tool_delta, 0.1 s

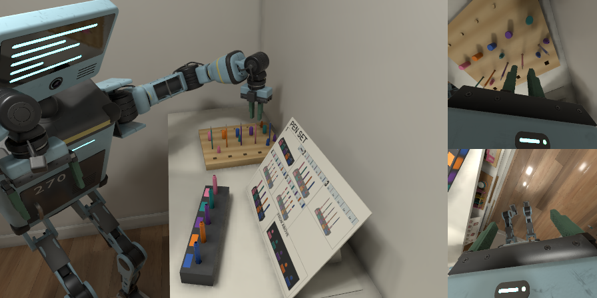R -386 424 487, 0 100 0, -62 0 -79, 110. L 104 533 1057, 0 100 0, 83 0 -55, 22. Base. Camera 1489, -2 54 84, 100 4 0

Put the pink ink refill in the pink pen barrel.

L500501521500500500500 B500500500
